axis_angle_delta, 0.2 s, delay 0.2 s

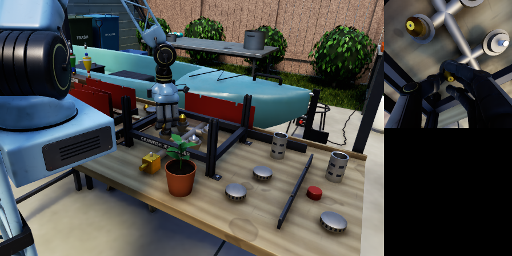R 538 156 91, -1 1 -100, -39 -92 -1, 21, tips 0 -18 175, 30 1 171, 0 27 180, -30 6 173. Base. Camera -97 -614 544, 65 63 -42, 71 -71 3

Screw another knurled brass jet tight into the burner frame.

position: 0.7 -0.4 0.0; rotation: 0.00 0.00 -1.00 44.0; gripper: 0.4; thumb: 0.0 1.8 -0.8; index: 0.0 0.6 0.3; middle: 0.0 -3.0 -1.1; ring: 0.0 0.0 0.0
base: 0.0 0.0 0.0
